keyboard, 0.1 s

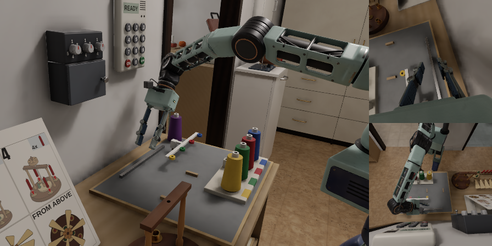R -93 415 915, -25 82 -51, -90 0 44, 41. Base. Camera 499, 3 35 94, 100 -8 0

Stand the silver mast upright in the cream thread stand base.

> f1 x12
